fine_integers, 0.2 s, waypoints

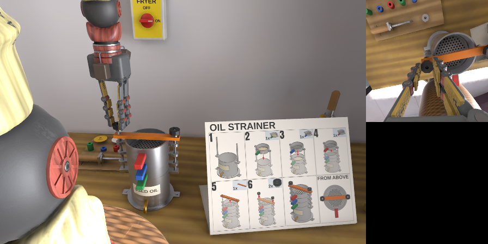R 427 115 1026, 0 -1 -100, -1 -100 1, 27. Camera -84 -196 1301, 87 21 -44, 24 -97 0
42717,11515,102607,31354,-108,0,2681

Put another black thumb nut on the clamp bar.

42778,11532,102009,31330,-997,-12,53
